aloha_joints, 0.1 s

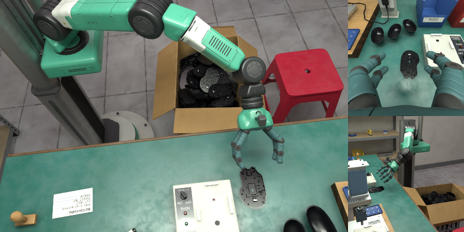R joints 29 68 53 114 -49 10, 637 -517 862, 2 -80 -60, -100 -4 1, 88, tips 18 -52 147, 18 52 147, -18 52 147, -18 -52 147. Torso joints 730. Camera 443 -807 1641, -4 51 -86, 99 -8 -9
[0.504, 1.180, 0.922, 1.988, -0.858, 0.178, 0.70, 0.018, -0.052, 0.147, 0.018, 0.052, 0.147, -0.018, 0.052, 0.147, -0.018, -0.052, 0.147, 0.730]

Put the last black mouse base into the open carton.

[0.537, 1.287, 0.733, 2.097, -0.918, 0.083, 0.69, 0.018, -0.052, 0.147, 0.018, 0.052, 0.147, -0.018, 0.052, 0.146, -0.018, -0.051, 0.147, 0.730]
